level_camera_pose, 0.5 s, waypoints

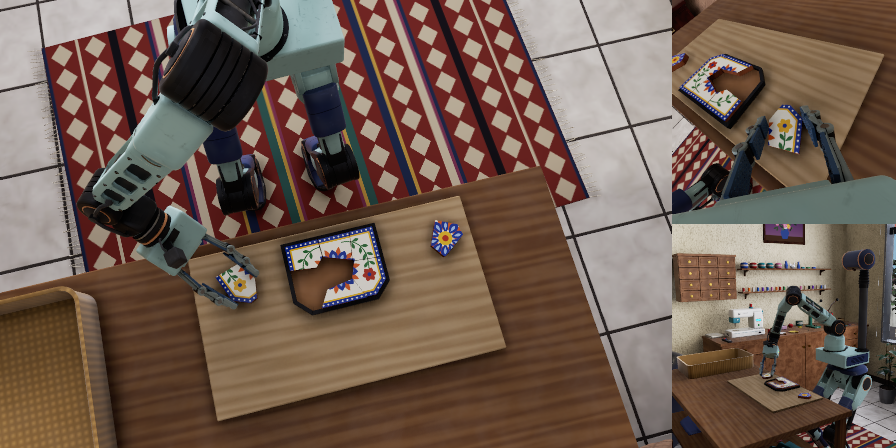R -176 1019 135, 61 70 -38, -53 0 -85, 57. Camera 1062, 1 97 24, 100 -1 0
R456755284561570462447500415057

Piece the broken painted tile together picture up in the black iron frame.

R457750284560570461446500416043
